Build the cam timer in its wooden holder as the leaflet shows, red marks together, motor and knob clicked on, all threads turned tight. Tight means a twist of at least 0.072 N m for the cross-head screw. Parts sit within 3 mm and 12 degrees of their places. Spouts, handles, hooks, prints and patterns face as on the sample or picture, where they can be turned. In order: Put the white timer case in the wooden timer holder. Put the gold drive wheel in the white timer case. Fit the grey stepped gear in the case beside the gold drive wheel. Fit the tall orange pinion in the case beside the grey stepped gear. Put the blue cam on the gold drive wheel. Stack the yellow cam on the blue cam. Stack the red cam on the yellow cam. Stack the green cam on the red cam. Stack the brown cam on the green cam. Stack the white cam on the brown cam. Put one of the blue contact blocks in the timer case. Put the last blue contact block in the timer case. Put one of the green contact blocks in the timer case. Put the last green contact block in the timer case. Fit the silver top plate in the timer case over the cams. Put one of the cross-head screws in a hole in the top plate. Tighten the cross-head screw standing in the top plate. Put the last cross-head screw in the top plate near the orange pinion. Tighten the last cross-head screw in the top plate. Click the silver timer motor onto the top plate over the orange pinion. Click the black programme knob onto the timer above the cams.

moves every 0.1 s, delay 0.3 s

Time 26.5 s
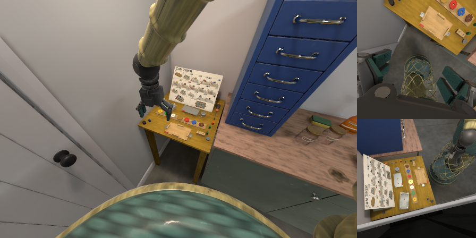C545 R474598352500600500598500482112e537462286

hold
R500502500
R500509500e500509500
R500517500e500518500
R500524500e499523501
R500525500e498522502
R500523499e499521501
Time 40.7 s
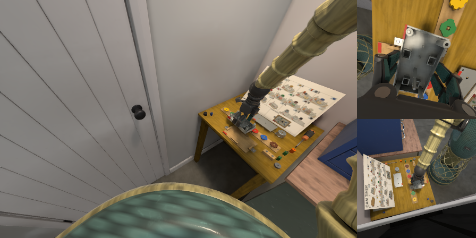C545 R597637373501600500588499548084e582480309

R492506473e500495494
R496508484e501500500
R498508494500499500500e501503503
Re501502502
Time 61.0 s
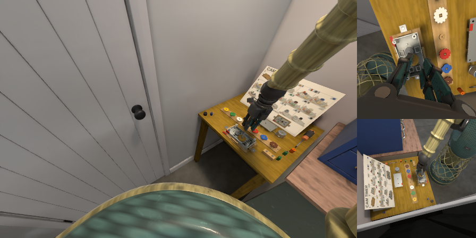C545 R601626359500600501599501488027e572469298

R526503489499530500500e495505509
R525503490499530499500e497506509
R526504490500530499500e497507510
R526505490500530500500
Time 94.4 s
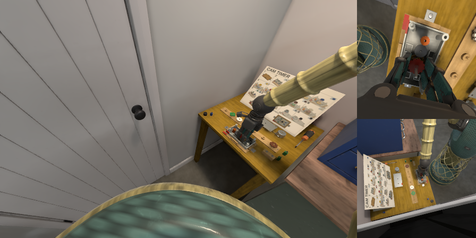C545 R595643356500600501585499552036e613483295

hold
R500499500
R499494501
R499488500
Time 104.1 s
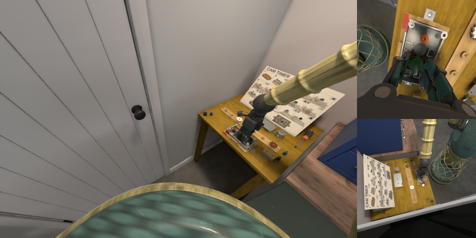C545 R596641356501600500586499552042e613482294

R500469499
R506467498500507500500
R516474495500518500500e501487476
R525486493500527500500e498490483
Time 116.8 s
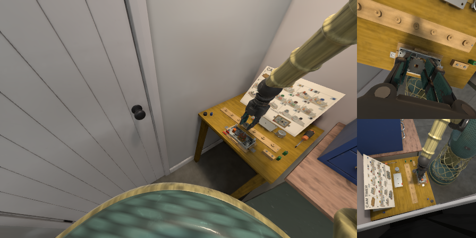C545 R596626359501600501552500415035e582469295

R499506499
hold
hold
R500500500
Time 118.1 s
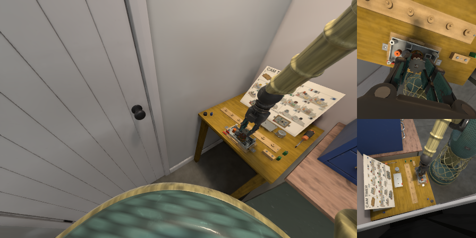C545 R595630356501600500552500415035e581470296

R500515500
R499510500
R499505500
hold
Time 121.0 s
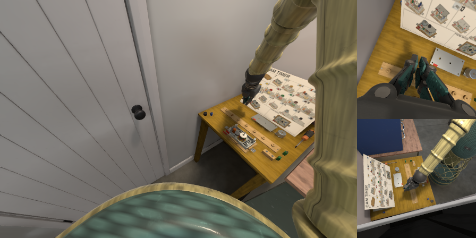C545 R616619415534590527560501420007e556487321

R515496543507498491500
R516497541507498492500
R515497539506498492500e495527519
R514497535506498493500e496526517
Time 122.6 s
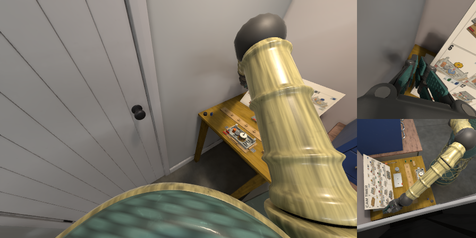C545 R637623463554570547566500425007e555524345

hold
hold
hold
hold
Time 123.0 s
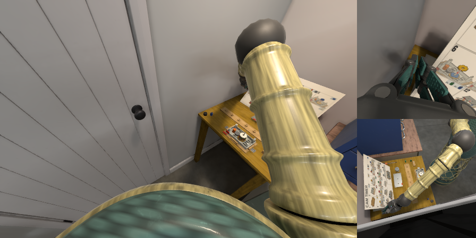C545 R638624464554569548566500425007e555524346

R499499500
R499499501
R499499501
R498500501
R498500500
hold
R501499499
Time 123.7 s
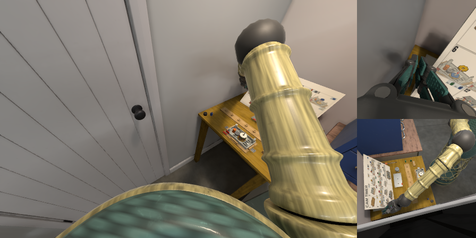C545 R638624464554569548566500425007e555525346

R502499498
R502500496
R502500494
R503499493
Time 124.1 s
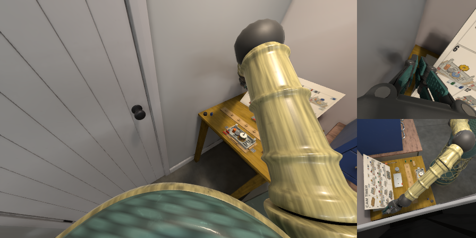C545 R638624464554569548566500425007e555524346

R504499493
R504500493
R505500492
R505499492
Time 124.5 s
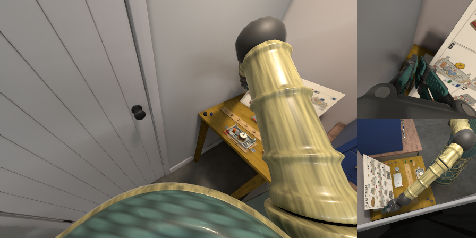C545 R639624462554569548566500425007e555523345

R505499493
R503500495500501500515
R499501501
R495502506
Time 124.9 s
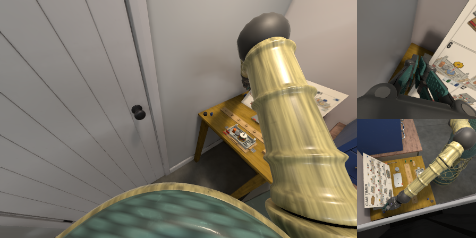C545 R641624458554569548566500425007e556521344

R494507508500502499500
R493513508502503499500
R493516508503504500500
R493515507503504500500
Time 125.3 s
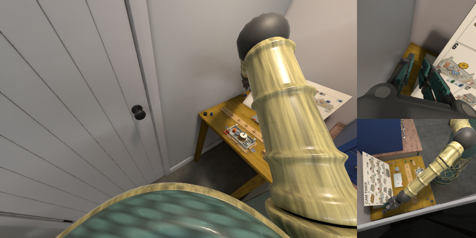C545 R640626460555569547565500424022e554524346

R494513505502504499500
R494510504502503499500
R496505503
hold
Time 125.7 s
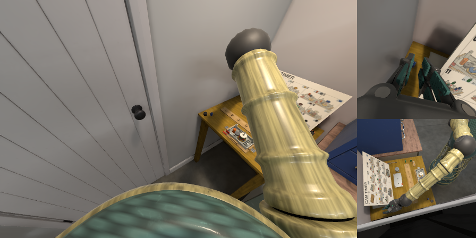C545 R637632462557568546561503421022e548533349

hold
hold
R499500500
hold
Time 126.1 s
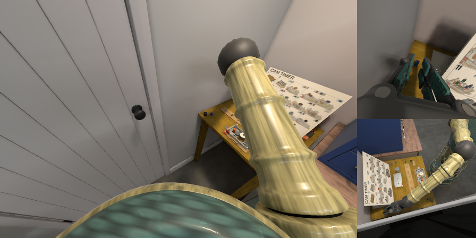C545 R636634463559566546559504419022e546535350

hold
R501499499
R501500499
R503502501
R506506503
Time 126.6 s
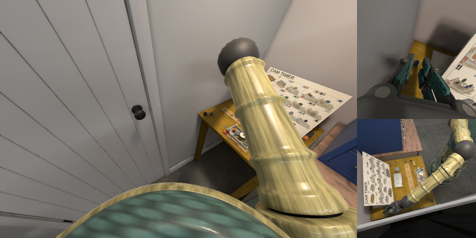C545 R636634463559566546559503419022e546535350

R509509505
R510510506
R510510506
R510510507500500500500
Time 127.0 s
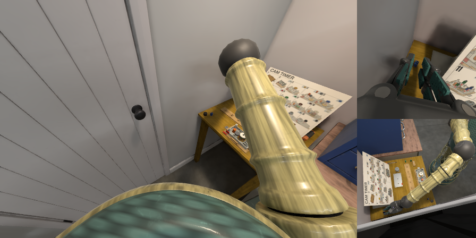C545 R638635464559566546559503419022e549538351

R510511506
R510511507
R509509505
R507507503
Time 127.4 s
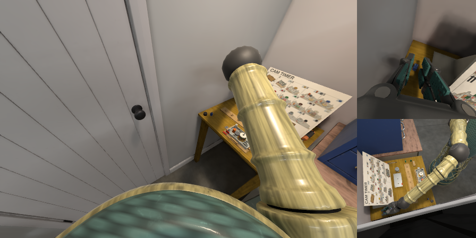C545 R643641467559567546559503419022e554543352

R504502502
hold
hold
R499500499500500500486
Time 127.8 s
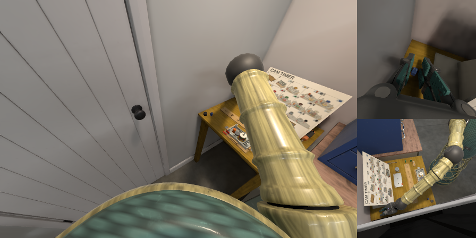C545 R646644469559567546559503419022e558547353

hold
hold
hold
hold
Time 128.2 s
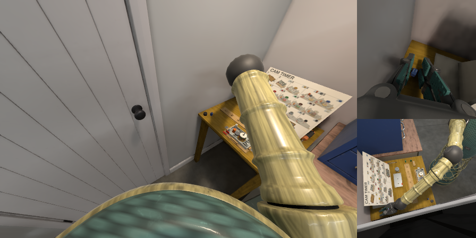C545 R646644469559567546559503419014e557547353

R500500500500500500496e507496499
Re513493498
R499500501e514493498
Re514492497
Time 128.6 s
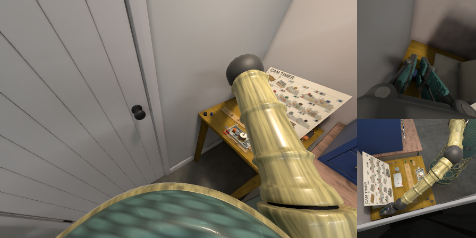C545 R647644469559567546559503419011e559547353

Re515492497
Re516493497
Re517493497
Re518493496
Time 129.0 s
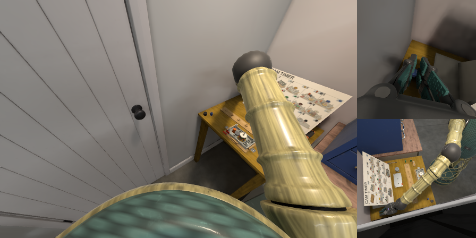C545 R646644469559567546559503419011e564543352

R501501499e519493495
Re521494496
Re523494495
Re524496495
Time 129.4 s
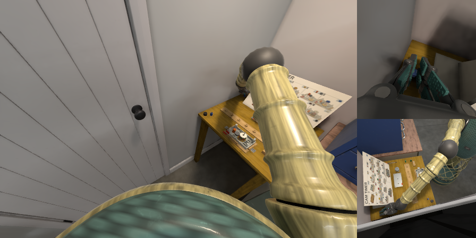C545 R646643469559567546559503419011e571540350

Re525497494
Re527498494
Re528499493
Re529501493
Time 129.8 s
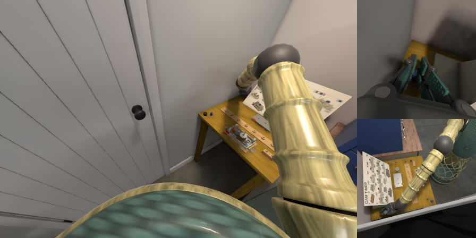C545 R646644469559566546559503419011e581538348

Re528502492
R500497499
R498493498
R493489496
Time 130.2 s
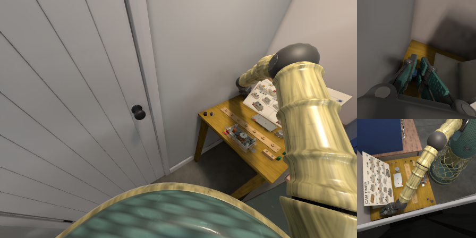C545 R646643469559566546559503419011e593538345

R489487493e497484495
R487487491
R487488491
R487488492
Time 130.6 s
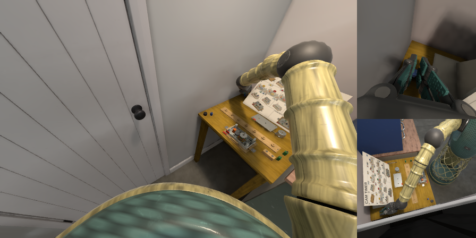C545 R644640467559566546559504420011e593533343

R487488492
R486489491
R485490491
R485492491
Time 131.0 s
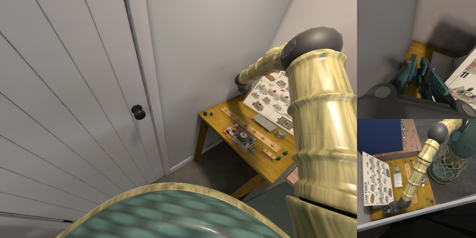C545 R639635464559566546559504420011e589525341

R485493490
R485495488e492486495
R485496488499501500500
R487497486499502500500
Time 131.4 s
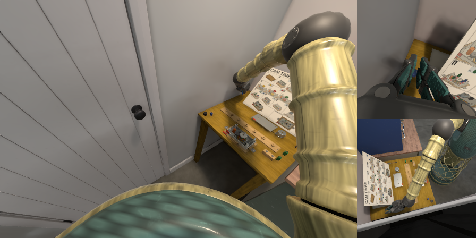C545 R633631460559566546559504419011e584519339

R488498486500502500500
R489499483500503500500
R491500480499505500500
R490501475499506499500e489488495
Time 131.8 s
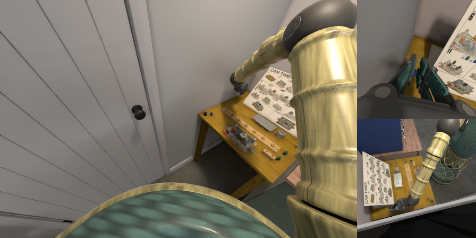C545 R626630454560566545558503418011e579513337

R489502469499507499500
R486505464498509499500
R484507461498510499500
R486515466498508500500e483496499
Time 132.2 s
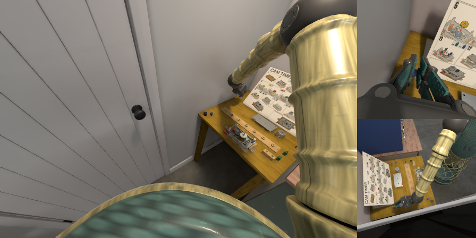C545 R622631445563566540552502415011e573508335

R491519475499506500500e490503503
R496519487e495507505
R498514496e497508506
R498507500
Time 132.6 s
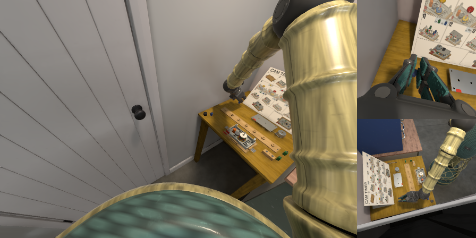C545 R617635430568567531542500409011e566506335

hold
hold
hold
hold
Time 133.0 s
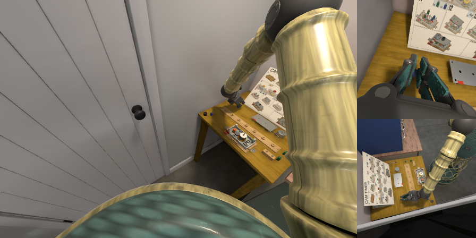C545 R616640428568567530540500408011e565508337

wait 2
R500499499
R500500499
R500503500500500499500
R499507500500500498500
R499508500
R499506500500500499500
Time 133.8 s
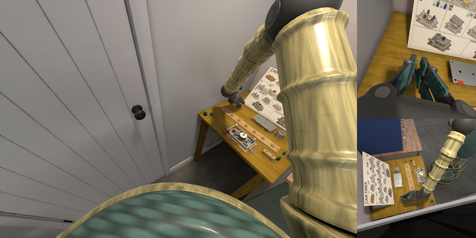C545 R616640428568567530540500408011e565508337

R500503500
hold
hold
R499500500
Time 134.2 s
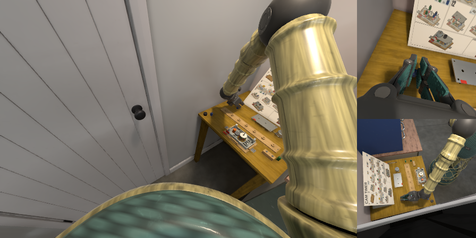C545 R615643428570565530540499408011e563511338

hold
hold
hold
R501500499
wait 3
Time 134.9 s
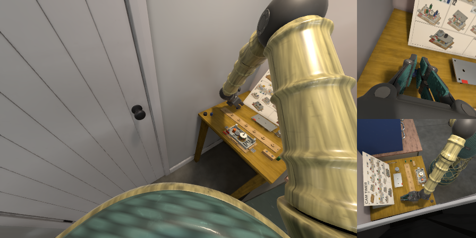C545 R615644428570565530540499408011e563511338

R500499500500500500510
R500499500500500500504
hold
hold
hold
